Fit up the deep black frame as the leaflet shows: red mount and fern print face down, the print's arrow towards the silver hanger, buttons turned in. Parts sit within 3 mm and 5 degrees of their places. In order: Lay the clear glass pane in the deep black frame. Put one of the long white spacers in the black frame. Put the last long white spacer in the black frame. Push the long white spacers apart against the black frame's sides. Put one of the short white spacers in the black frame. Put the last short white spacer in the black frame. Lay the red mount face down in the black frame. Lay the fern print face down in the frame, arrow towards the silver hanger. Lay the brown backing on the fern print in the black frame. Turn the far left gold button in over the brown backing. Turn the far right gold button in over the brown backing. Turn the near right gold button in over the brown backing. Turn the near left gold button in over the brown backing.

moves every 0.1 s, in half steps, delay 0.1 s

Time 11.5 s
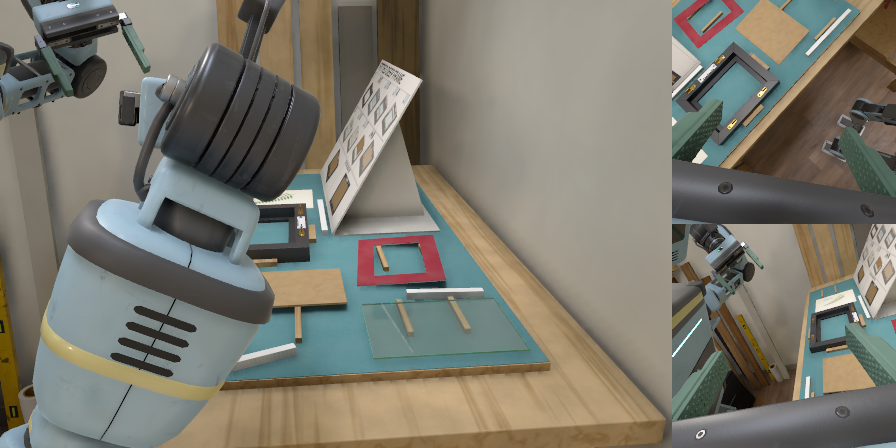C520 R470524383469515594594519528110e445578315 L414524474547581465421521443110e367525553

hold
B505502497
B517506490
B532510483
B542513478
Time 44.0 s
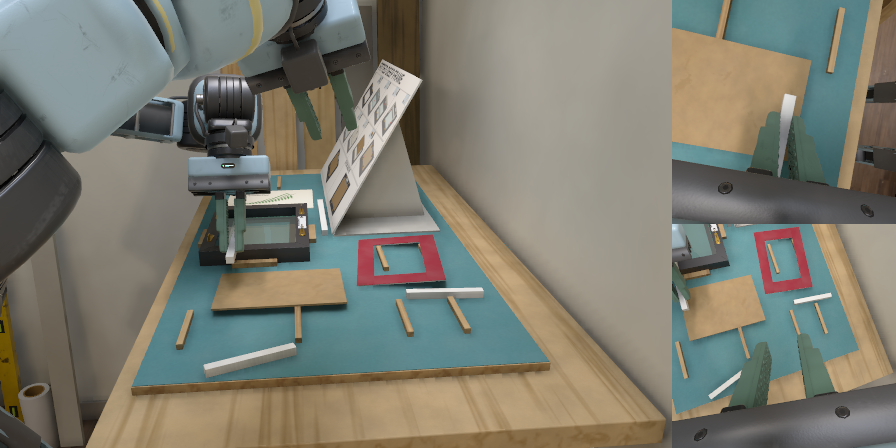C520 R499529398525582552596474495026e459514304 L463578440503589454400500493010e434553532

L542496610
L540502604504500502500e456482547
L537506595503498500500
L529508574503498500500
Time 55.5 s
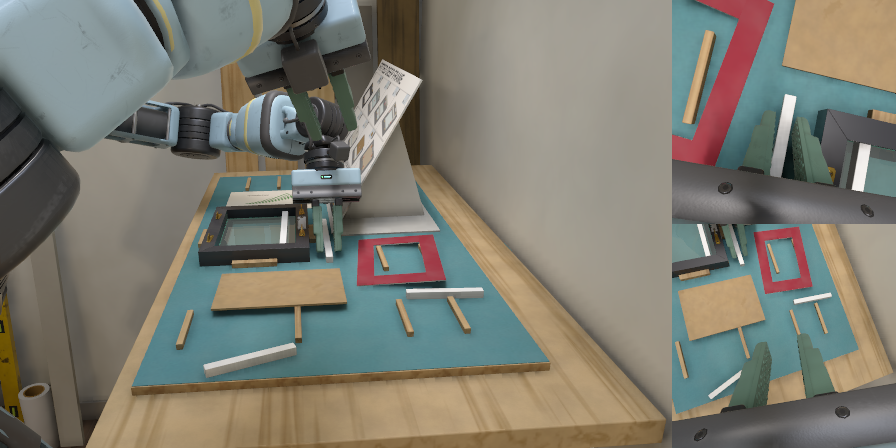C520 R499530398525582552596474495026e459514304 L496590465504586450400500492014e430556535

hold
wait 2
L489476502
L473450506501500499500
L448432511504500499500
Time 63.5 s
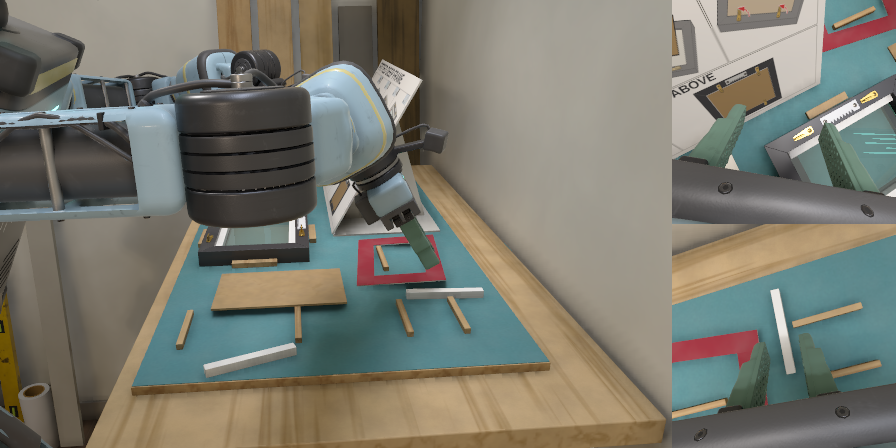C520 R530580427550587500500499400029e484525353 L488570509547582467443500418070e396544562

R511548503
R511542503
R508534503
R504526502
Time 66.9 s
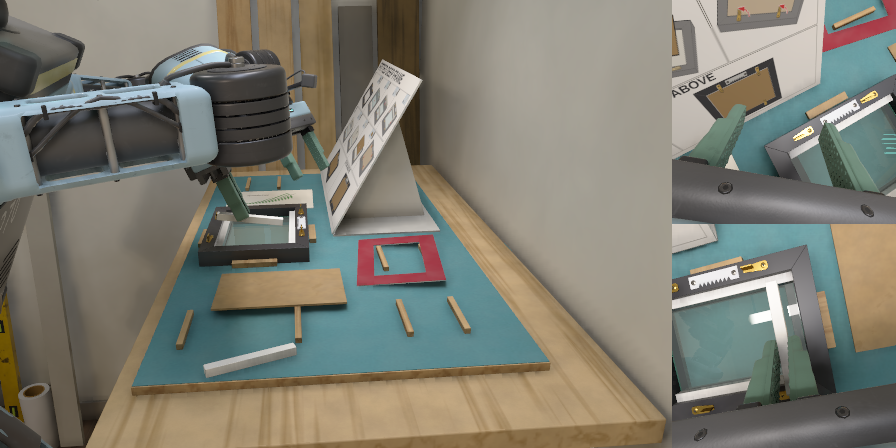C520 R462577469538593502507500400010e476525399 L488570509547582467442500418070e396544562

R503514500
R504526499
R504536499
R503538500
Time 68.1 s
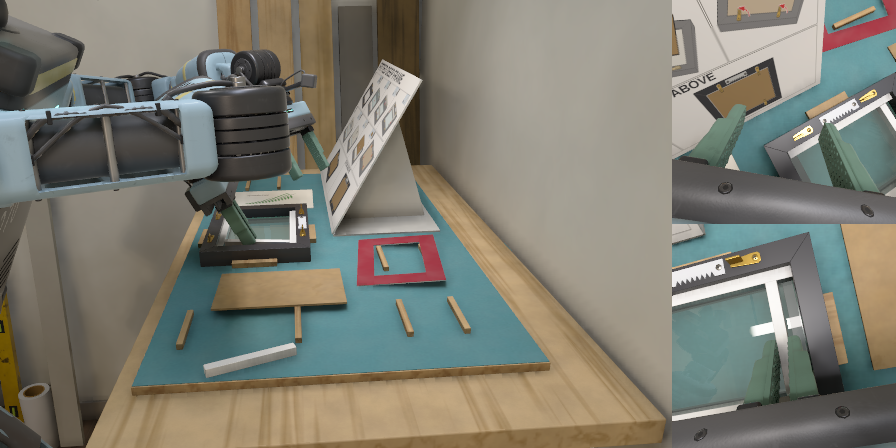C520 R464589469546589503507500400010e475530400 L488570509547582467443500418070e396544562

R500506500500500492509
hold
hold
R499496499
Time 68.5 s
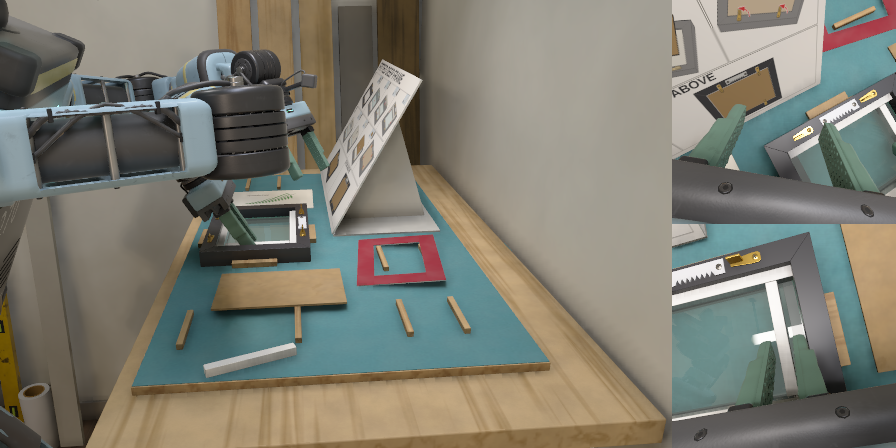C520 R464590469550587503507500400019e475530402 L488570509547582467443500418070e396544562

R499480499
R500464500
R500460500e500472500
R500466500
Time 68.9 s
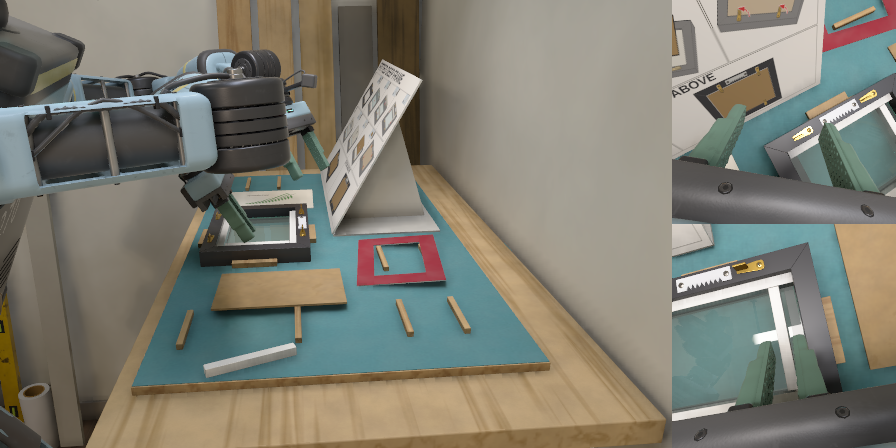C520 R464585469550587504507500400019e475528401 L488570509547582467442500418070e396544562

R500480500
hold
hold
R499478499
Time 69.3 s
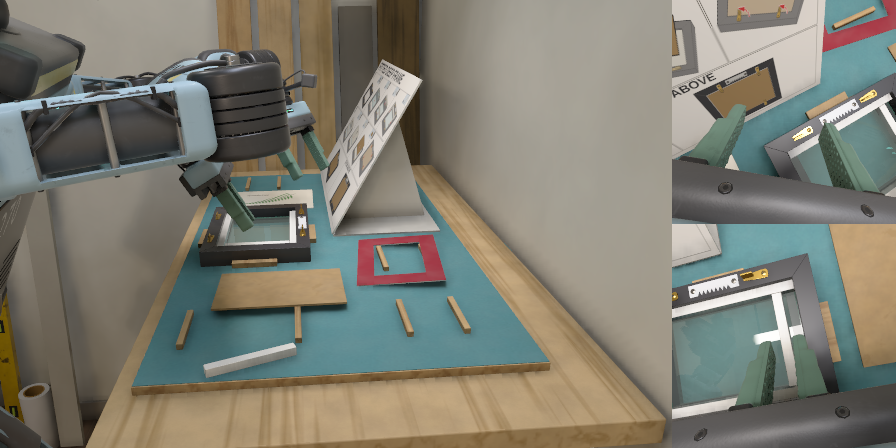C520 R464581469550587504507500400019e475525401 L488570509547582467442500418070e396544562

R493454498e494458503
R486438496e492434500
R480434496e487430501
R482444495e487436501
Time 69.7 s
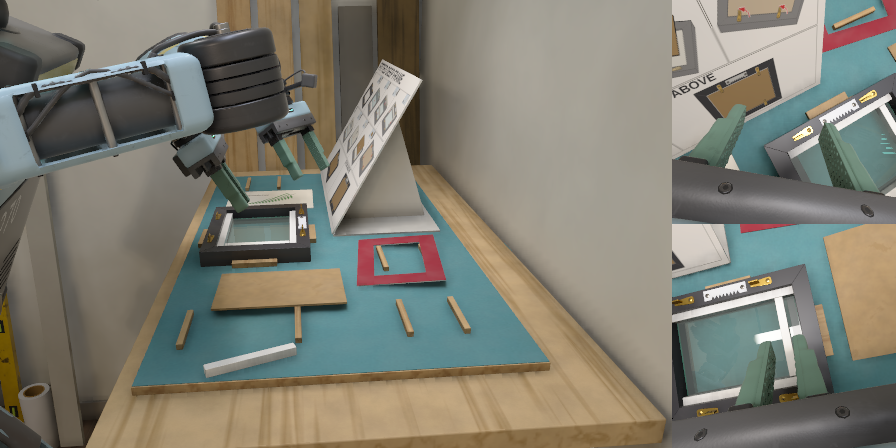C520 R462571468550587504507500400019e474517401 L488569509547582467443500418070e396544562

R483460496e487456501
R490478498e493478501
hold
hold
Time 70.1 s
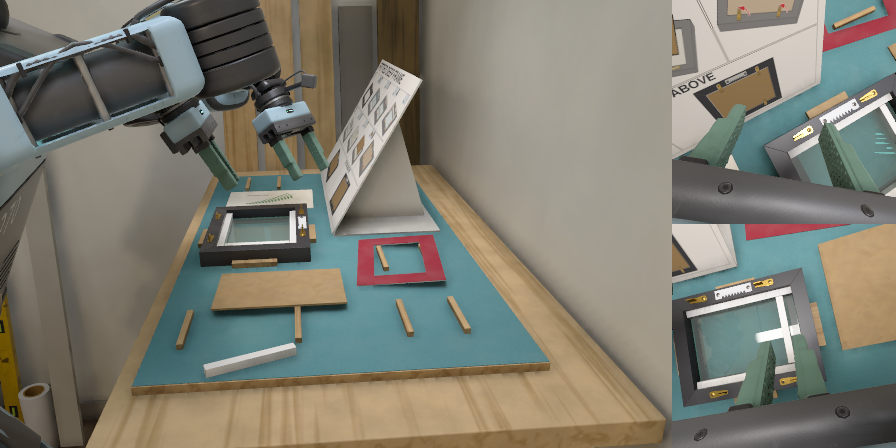C520 R459564468550587504507500400019e472507401 L488570509547582467443500418070e396545562

hold
B496500496
R500500500 B484501486
B468503472
B455505461
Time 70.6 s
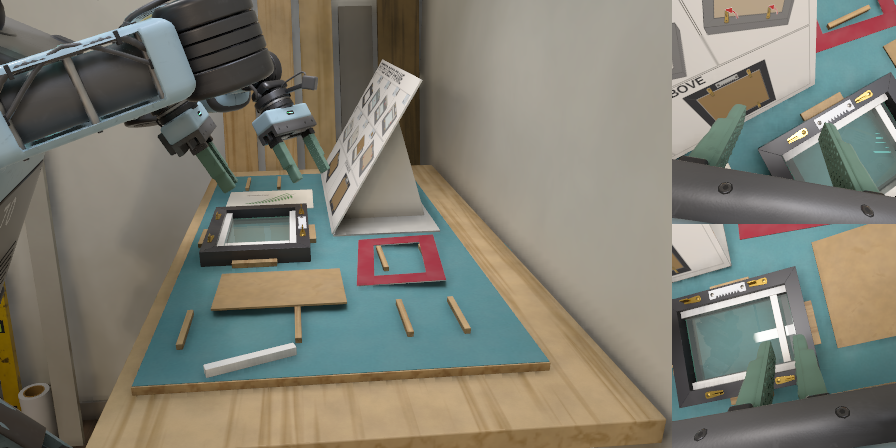C520 R457564465549587502504500400019e469507399 L487570505546582466440500420070e396545561

B449506456
B451506458
B460505465
B476503478
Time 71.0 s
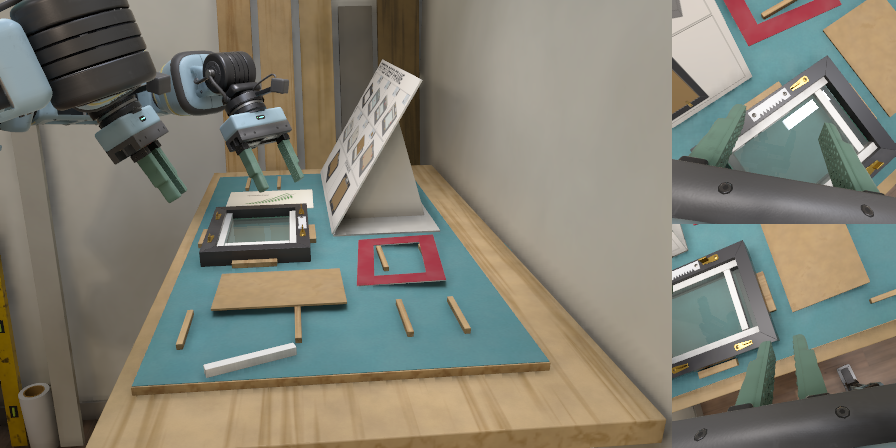C520 R440563451550586496492500400019e445507385 L475569487542582460431500428070e393545555

hold
hold
hold
hold
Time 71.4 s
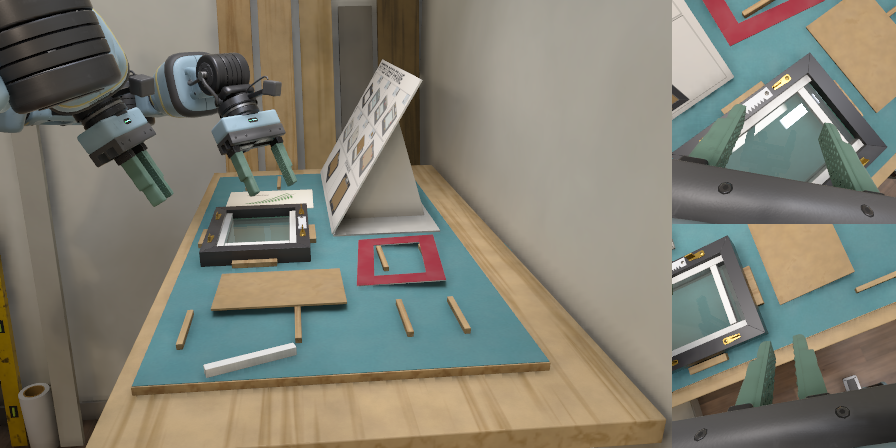C520 R438564449550587495489500401019e438507381 L473570484540582459429500430070e392544553

hold
hold
hold
hold
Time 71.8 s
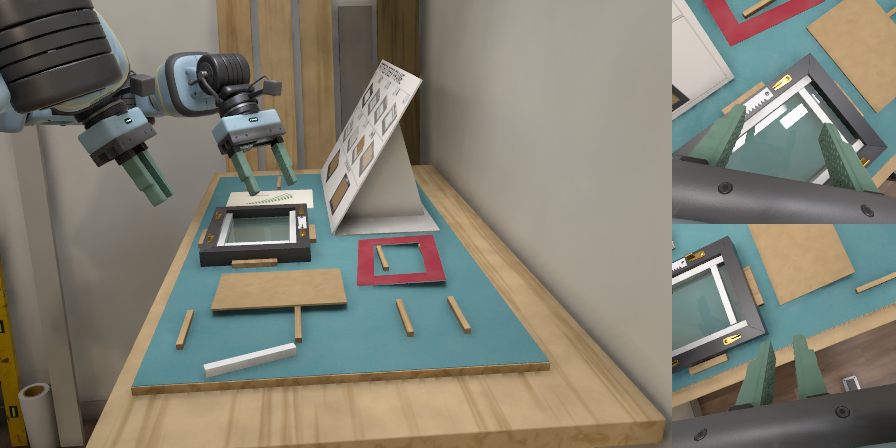C520 R437564449550587495489500401019e438507381 L473569484540582459429500430070e392545553

hold
hold
R508486476
R520470450
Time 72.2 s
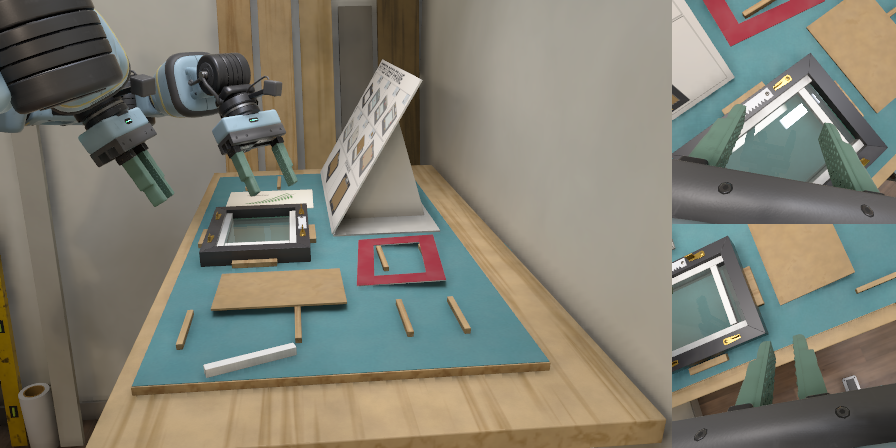C520 R437563449550587495489500401019e438507381 L473570484540582459429500430070e392545553

R531460421500500497500e510468416
R536458403e500448398 L500498494500498500500
R541458393499500499500e497456379 L500492473499488501500
R541460390499500499500e493474375 L499484445498478504491
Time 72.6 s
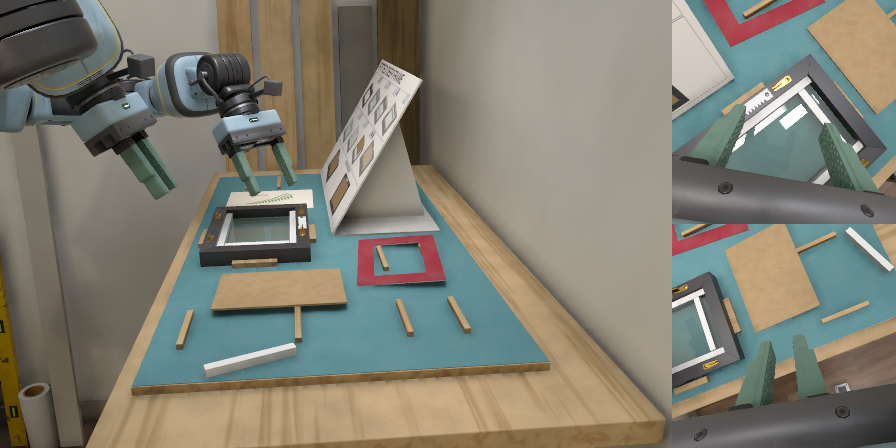C520 R444555431551586495489500401019e440500364 L473569483541582460430500428070e392544553

R543464386500500497500 L500484414497468505500
R544464388500500497500 L502484394496462504487
R544468388499500499500 L499492385494458505500
R544468388497500497500 L499494382494458505491
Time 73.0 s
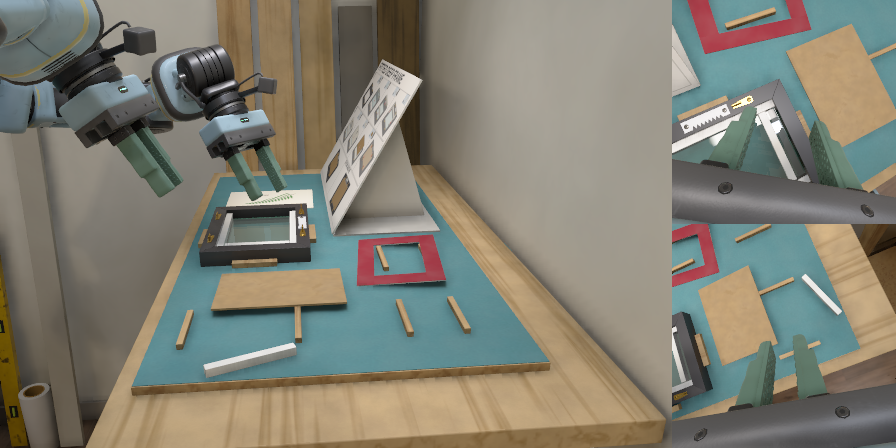C520 R453547407552585495490501401019e437497337 L473566464547582468449495414051e404545545

R544466388e452510384 L498498381494460505500
R544466388500500497500e444512389 L498500381493460504492
R544468388500500497500e440520398 L498502381493460504500
R544470388499500496500e440524412 L498506381493460504491
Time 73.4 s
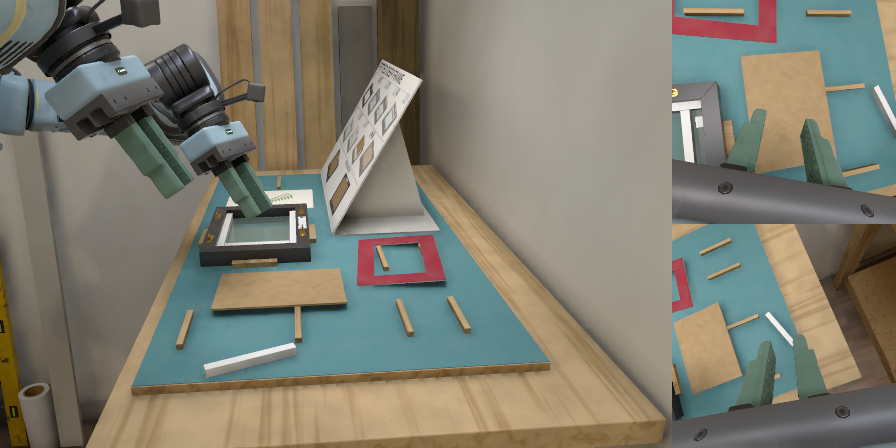C520 R463540382554584495490500401019e427500312 L472566439551583478477489403034e422547524

R546470389e439526420 L499512382494460503500
R546468389500500497500e441526434 L499514382493460501493
R544470393499500496500e445526445 L499518382491460502500e528480370
R539474403e453522456 L499524385491460502500e518470374
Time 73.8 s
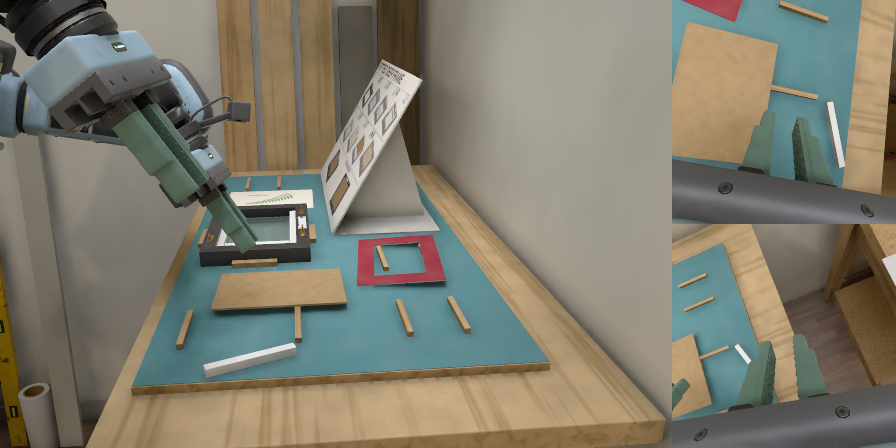C520 R472534358555583495490500401019e413506294 L472569413554584490507483402018e432547496

R531476427 L502526394493460501500e506466381
R520484450500500497500 L501536408493464501500e495482392
R510492475 L504534435494472500500e492488422
L505530461494482500500e494490452
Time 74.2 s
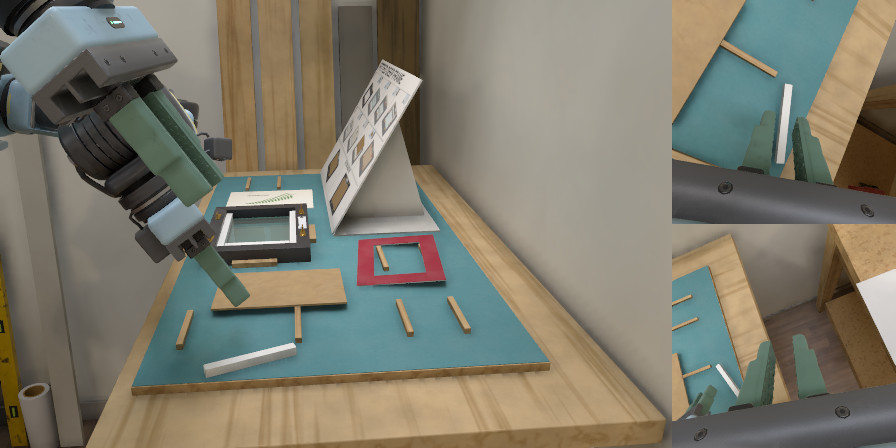C520 R478529344557582495490501400019e405509287 L472575392554584501534479408018e434541470

L504518483497492500500e498492480
hold
hold
hold
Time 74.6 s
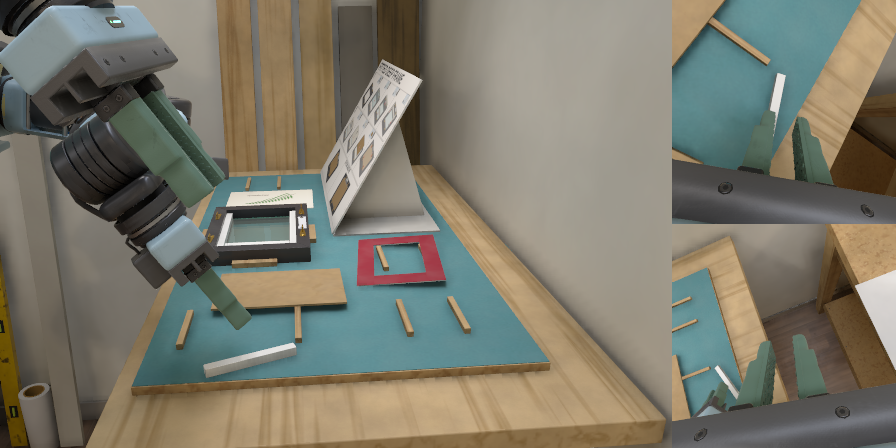C520 R478530344557582495490500400019e405510287 L472578388554584503540478411018e433540463

L504520502
L508540503
L510546505500498500500
L507540505
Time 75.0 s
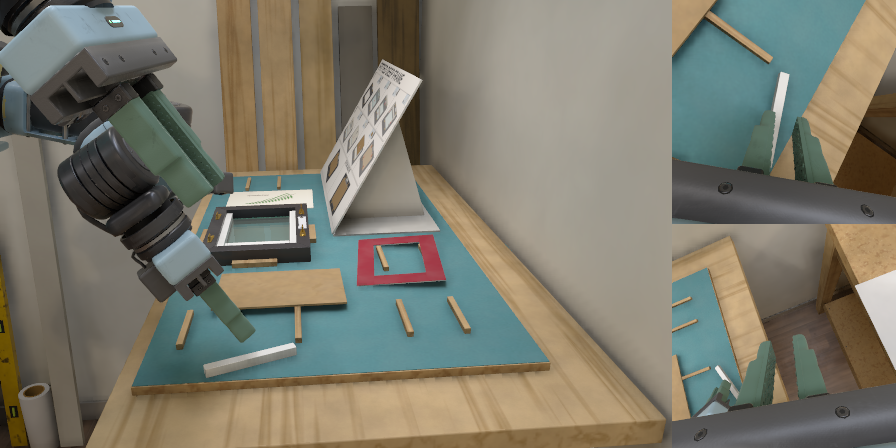C520 R478530344557582495490500400019e405510287 L473584389554584503539478411018e433542464

L505532503
L505524503
L504514502
hold
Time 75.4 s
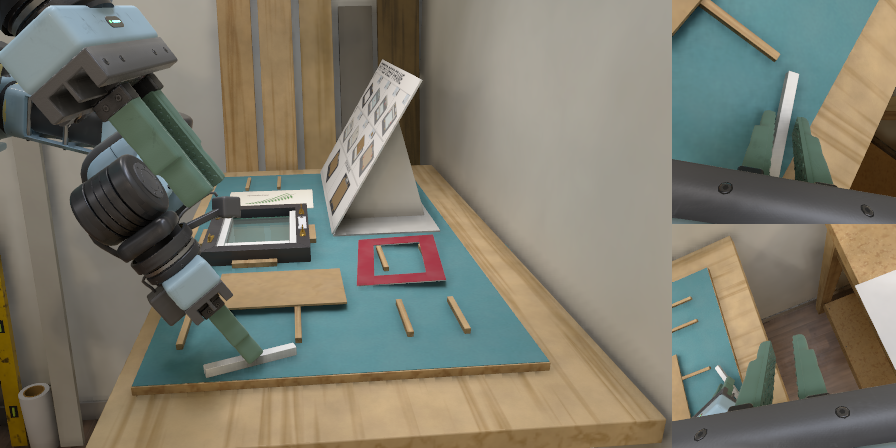C520 R478530344557582495490500400019e405510287 L475590389554584503540478411018e432546464

hold
L497500500499500501482
hold
L500500500
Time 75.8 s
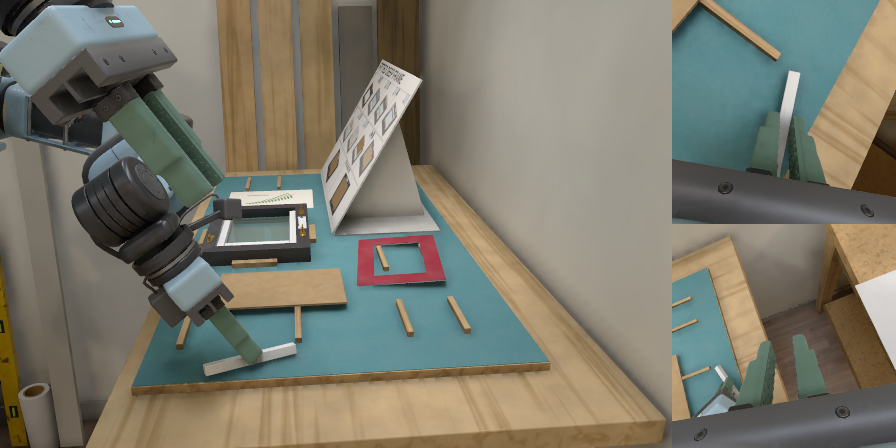C520 R478530344557582495490500400019e405510287 L475590389553585503540477411010e432546464

hold
hold
hold
L497488524503504500500
L494474554504506502500
